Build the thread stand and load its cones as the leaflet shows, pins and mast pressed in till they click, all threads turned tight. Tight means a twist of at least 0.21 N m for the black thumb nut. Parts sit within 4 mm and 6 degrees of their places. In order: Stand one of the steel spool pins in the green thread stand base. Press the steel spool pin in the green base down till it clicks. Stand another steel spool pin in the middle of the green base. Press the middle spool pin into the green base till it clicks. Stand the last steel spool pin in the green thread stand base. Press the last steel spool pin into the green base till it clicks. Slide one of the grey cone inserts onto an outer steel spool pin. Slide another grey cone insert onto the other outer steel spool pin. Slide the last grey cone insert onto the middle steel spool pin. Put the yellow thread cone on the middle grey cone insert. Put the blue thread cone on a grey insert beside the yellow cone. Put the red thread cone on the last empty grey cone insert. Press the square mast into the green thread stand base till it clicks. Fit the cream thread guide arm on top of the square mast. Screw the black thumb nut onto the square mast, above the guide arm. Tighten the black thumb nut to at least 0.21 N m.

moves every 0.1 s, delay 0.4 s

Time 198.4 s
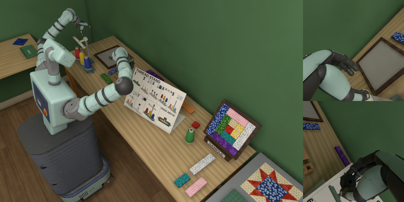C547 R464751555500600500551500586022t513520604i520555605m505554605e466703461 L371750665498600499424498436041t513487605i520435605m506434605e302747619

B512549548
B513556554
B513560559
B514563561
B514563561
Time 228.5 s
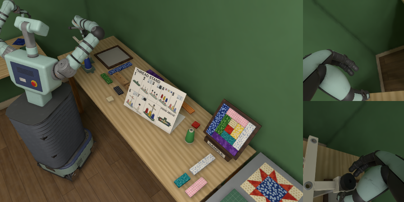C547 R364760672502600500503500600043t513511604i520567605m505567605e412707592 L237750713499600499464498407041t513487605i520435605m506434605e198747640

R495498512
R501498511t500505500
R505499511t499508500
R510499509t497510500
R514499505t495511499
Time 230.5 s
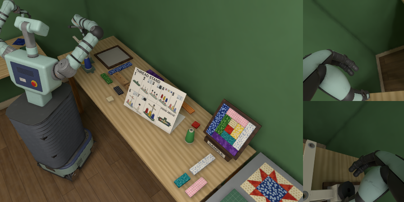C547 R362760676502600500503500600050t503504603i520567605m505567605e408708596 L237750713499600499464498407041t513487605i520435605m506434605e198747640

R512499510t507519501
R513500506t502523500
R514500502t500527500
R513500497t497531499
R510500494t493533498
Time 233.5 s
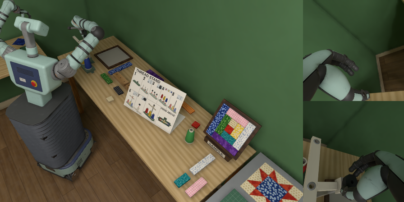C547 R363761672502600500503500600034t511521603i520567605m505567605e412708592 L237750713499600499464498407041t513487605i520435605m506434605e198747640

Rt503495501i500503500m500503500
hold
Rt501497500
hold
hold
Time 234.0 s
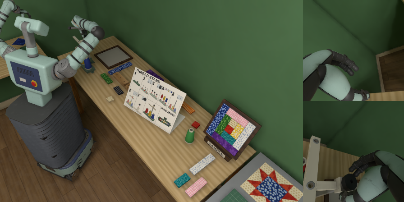C547 R363760672502600500503500600042t512513604i520567605m505567605e412708592 L237750713499600499464498407041t513487605i520435605m506434605e198747640

hold
R502498499t500505500i500496500m500496500
R503498500t500506500i500495500m500495500
R502499500500501500500i500495500
R501499499t500504500i500495500m500495500
Rt500504500i500495500m500495500
Rt500504500i500495500m500495500
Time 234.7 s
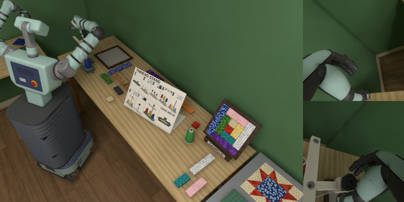C547 R364760672502600500503500600044t513511604i520568605m505568605e412708592 L237750713499600499464498407041t513487605i520435605m506434605e198747640

Rt500504500i500495500m500495500
R501498498500503500500t500504500i500496500m500495500
R501498499500514500500t500504500i500495500m500495500
R500499499501526500500t499500500i500495500m500495500
R499499498501532500500t500506498i500498499m500498499
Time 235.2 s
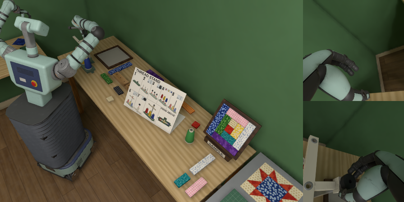C547 R364760672502600500504500600030t513518605i520560605m505560605e412708592 L237750713499600499464498407041t513487605i520435605m506434605e198747640

R500499498500533500500t503521494i499492498m500492497
R501499498500532500500t504532487i498487495m500486493
R501498498501532500500t505533485i498485494m499482491
R502498498501533499500t507533485i497484494m499480491
R502498497500533499500
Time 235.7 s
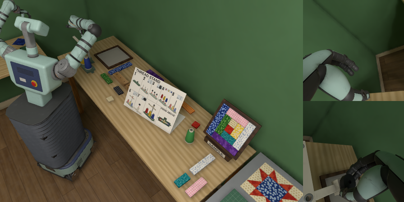C547 R364760672501600500542500591023t512521604i520556605m505557606e403703596 L236750713499600499464498407041t513487605i520435605m506434605e198747640

R502498497500533500500t509533485m498480491
R502498497501533500500
R502498496501533500500
R501498496500533500500t513534484i497486495m497479490
R501498495500533500500
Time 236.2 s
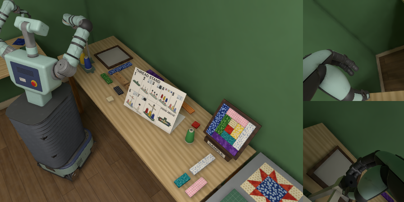C547 R364760673502600500583499555020t509523604i521554605m508557605e390700602 L236750714499600499464498407041t513487605i520435605m506434605e198747640

R501498495501531500500
R501498495500520500500
Rt516533484i497485494m502481491
hold
hold
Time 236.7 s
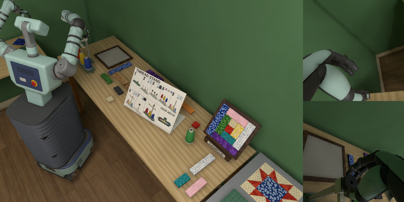C547 R364760673502600500600498491019t506523603i521553605m502556605e374703609 L237750714499600499464498407041t513487605i520435605m506434605e198747640

Rt512527490i496487495m501487494
Rt504509498i498495499m500496498
Rt499500500i499500500m499500500
Rt499499500i500501500m499501500
Rt500499500i500502500m499502500
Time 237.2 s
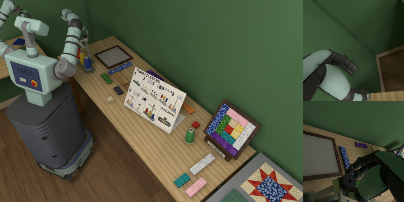C547 R364760672502600500598498480019t509523604i522554605m504555605e372704610 L237750713499600499464498407041t513487605i520435605m506434605e198747640

Rt500498500i500502500m499502500
Rt501494500i500505500m500505500
Rt503493500i499507500m501507500
Rt504495500m502505500
Rt504498500i498503500
Rm501501500
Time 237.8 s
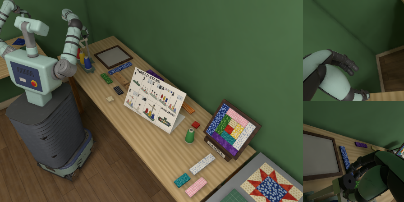C547 R364760672502600500598498480025t507520604i522557605m503558605e372704610 L237750713499600499464498407041t513487605i520435605m506434605e198747640

hold
hold
Rt501500501
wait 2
R501499499500488500500
R501499499500476500500
R501498498500472500500
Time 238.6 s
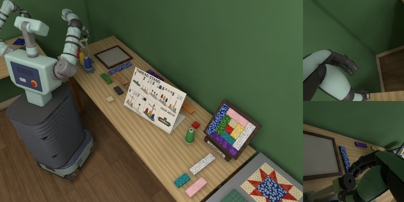C547 R364760672501600500598498480037t512514605i520564605m505564605e372704610 L237750713499600499464498407041t513487605i520435605m506434605e198747640

R500498497500473500500
R500499498500483500500
hold
hold
hold
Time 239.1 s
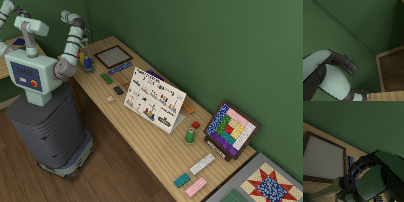C547 R364760672502600500598498518037t512514605i520564605m505564605e380700606 L237750713499600499464498407041t513487605i520435605m506434605e198747640

Rt500504500i500497500m500497500
Rt500506500i500495500m500495500
Rt500506500i500495500m500495500
R501498498500501501500t500506500i500495500m500495500
Rt500506500i500495500m500495500
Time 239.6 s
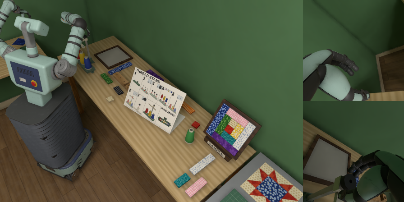C547 R364760672502600500597498523036t513515605i520563605m505564605e381700606 L237750713499600499464498407041t513487605i520435605m506434605e198747640

Rt500501500i500499500m500495500
Rt501508498i500496499m500497499
R500499498500503500500t502522492i499490497m500491496
R500499498501515500500t504534485i498484494m499485493
R501498499501527499500t504535483i497482493m499483492
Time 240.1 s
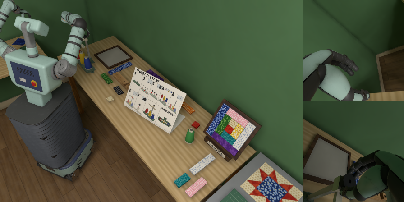C547 R364760672501600500598499522025t513520605i520558606m505557606e381700605 L237750713499600499464498407041t513487605i520435605m506434605e198747640

R501498499500533500500i497481493m499482492
R501498498501534500500t508531486i497483494m500485493
R501498497501534500500t510526490i497487496m501487495
R501498497501532500500t514529488i496486496m501485494
R500498497500519500500t516532485i496485495m499483493
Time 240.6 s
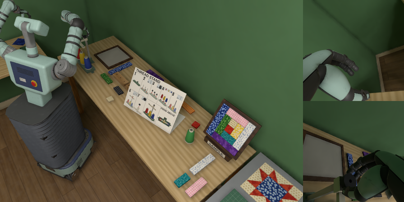C547 R364761672501600500599499487019t507524604i521556605m504556605e373703609 L236750713499600499464498407041t513487605i520435605m506434605e198747640

R500498497500507500500t519533484i497485494m498482492
Rt520533484
Rt521533484m499482491
Rt518526490i497489496m499486494
Rt506509498i498496499m500495498
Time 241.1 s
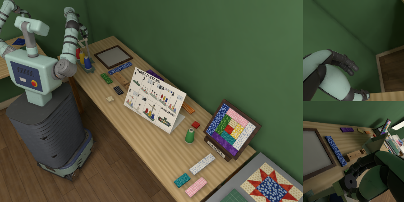C547 R364761673501600500585499448017t501525603i521553605m505557605e365708613 L237750713499600499464498407041t513487605i520435605m506434605e198747640

Rt500499500i499500500m501500500
Rt500499500i500501500m500501500
Rt501498500i500502500m500501500
Rt501498500i500502500m500502500
Rt503493501i499505500m500505500
Rt507491501i499509500m500509500
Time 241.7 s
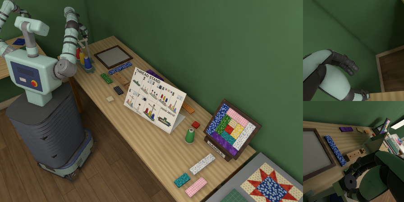C547 R364760672502600500585499447020t500524603i522555605m505558605e364709614 L237750713499600499464498407041t513487605i520435605m506434605e198747640

Rt508493502i499510500m500506500
Rt507496501i499505500m500501500
Rt505499501i499500500m500498500
hold
Rt502500500
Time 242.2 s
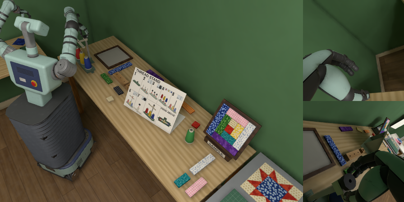C547 R364760672501600500585499447037t507516604i521564605m505566606e364709614 L237750713499600499464498407041t513487605i520435605m506434605e198747640

hold
hold
Rt501500500
hold
R501499497
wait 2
R501485497t500497500i500503500m500502500
R503471495t500492500i500508500m500508500
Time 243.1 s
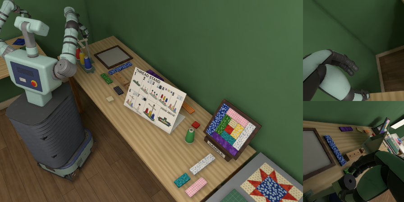C547 R364760672502600500585499447038t513514605i520564605m505565606e365709614 L237750713499600499464498407041t513487605i520435605m506434605e198747640

R509469484t500486500i500513500m500513500
R516473472i500511500m500512500e525473481
R521478466
R523483465
R519487470
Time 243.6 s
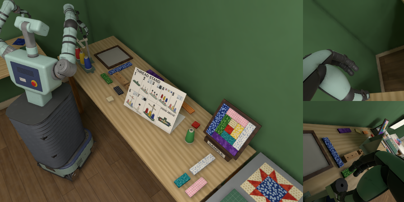C547 R366751670502600500585499447052t513507605i520572605m505572606e365703610 L236750714499600499464498407041t513487605i520435605m506434605e198747640

R513491478
R506495488
hold
hold
hold
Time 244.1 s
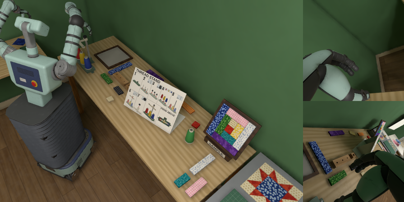C547 R375743654501600501585499447066t513500605i520578605m505579606e380690598 L237750713499600499464498407041t513487605i520435605m506434605e198747640

hold
hold
hold
hold
hold
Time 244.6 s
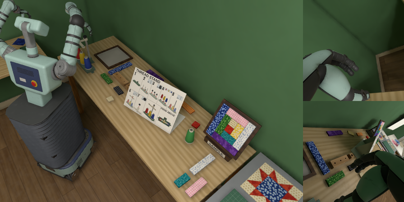C547 R376743654501600500585499447066t513500605i520578605m505579606e381690597 L237750713499600499464498407041t513487605i520435605m506434605e198747640

hold
hold
hold
hold
hold
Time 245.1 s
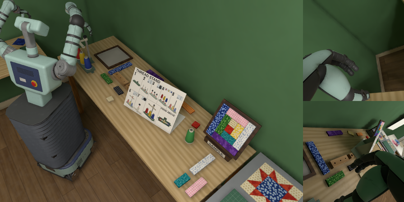C547 R376743654502600500585499447066t513500605i520578605m505579606e381690597 L237750713499600499464498407041t513487605i520435605m506434605e198747640

hold
hold
hold
hold
hold
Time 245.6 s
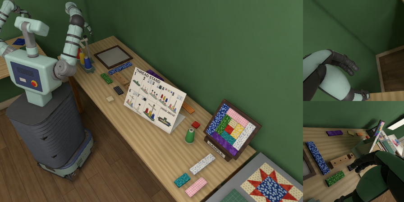C547 R376743654502600500585499447066t513500605i520578605m505579606e381690597 L237750713499600499464498407041t513487605i520435605m506434605e198747640

done
